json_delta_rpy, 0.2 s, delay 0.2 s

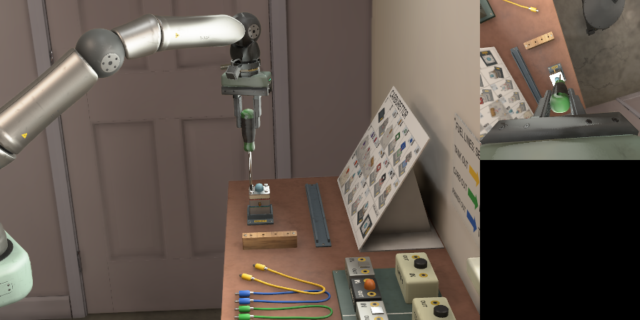R 708 -55 256, -1 0 -100, -65 76 1, 32. Base. Camera -308 -1557 845, 51 78 -35, 82 -56 -5

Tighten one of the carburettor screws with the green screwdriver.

{"arm": {"position": {"x": 1.1, "y": 0.4, "z": -0.5}, "rotation": {"roll": 0.0, "pitch": -0.3, "yaw": 25.8}, "grip": 0.24}}
